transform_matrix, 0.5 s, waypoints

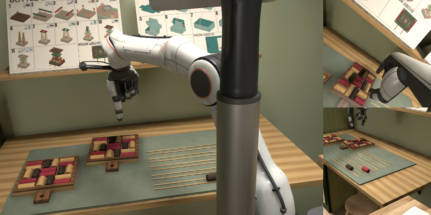R 731 212 186, 0 0 -100, 99 -15 0, 40, tips 21 24 177, 21 109 178, 9 62 105, -14 57 94, -30 55 85. Base. Camera -401 340 629, 90 -23 -36, -27 -96 -6
matrix: 0.153 0.988 0.001 0.731 0.988 -0.153 0.003 0.212 0.003 0.001 -1.000 0.186; gripper: 0.040; thumb: 0.021 0.024 0.177; index: 0.021 0.109 0.178; middle: 0.009 0.062 0.105; ring: -0.014 0.057 0.094; little: -0.030 0.055 0.085
base: 0.000 0.000 0.000

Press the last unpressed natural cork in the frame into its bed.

done
